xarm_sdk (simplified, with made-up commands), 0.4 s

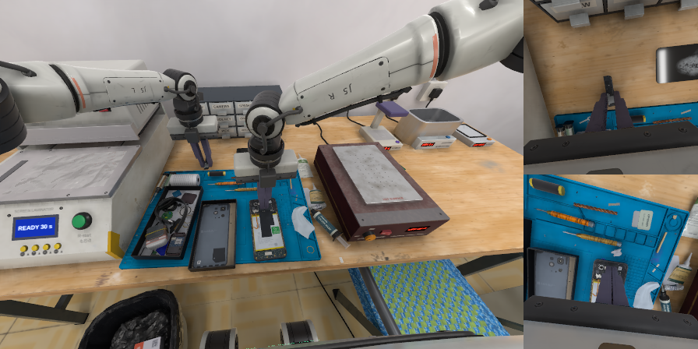R 425 -36 23, 3 1 -100, 4 -100 -1, 0. L 617 146 13, 7 0 -100, 0 -100 0, 15. Base. Head -5 46. Camera 150 -7 418, 70 -6 -72, -9 -100 0
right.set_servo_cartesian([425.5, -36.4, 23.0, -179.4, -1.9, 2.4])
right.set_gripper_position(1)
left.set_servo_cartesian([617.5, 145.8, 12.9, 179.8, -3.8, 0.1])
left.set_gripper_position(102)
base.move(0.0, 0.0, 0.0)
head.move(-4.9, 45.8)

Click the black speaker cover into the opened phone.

right.set_servo_cartesian([424.9, -35.9, 21.4, -179.4, -1.7, 2.4])
right.set_gripper_position(33)
left.set_servo_cartesian([616.4, 145.2, 37.1, 180.0, -0.8, 0.1])
left.set_gripper_position(0)
base.move(0.3, 0.1, 0.0)
